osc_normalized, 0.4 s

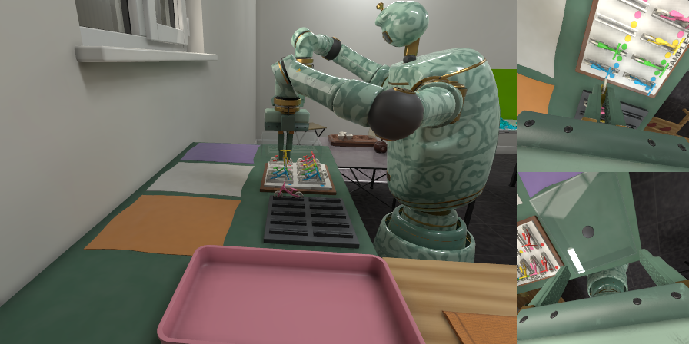R 494 -75 198, 0 0 -100, 0 -100 0, 110. L 514 313 105, 2 -2 -100, -98 -21 -2, 8. Base. Camera 441 1092 346, 17 -92 -35, -98 -18 1

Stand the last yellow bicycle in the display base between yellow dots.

[0.000, 0.000, 0.000, 0.000, 0.000, 0.000, -1.00, 0.040, -0.121, -0.006, 0.014, 0.002, 0.460, 0.87, 0.000, 0.000, 0.000]
